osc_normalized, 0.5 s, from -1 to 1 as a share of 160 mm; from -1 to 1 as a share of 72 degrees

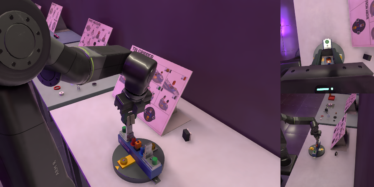R 408 207 168, 2 33 -94, 100 -5 1, 32. Base. Camera 83 -276 613, 53 68 -51, 79 -61 0

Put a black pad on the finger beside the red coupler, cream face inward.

[0.001, 0.007, -0.052, 0.000, 0.000, 0.000, 1.00, 0.000, 0.000, 0.000]
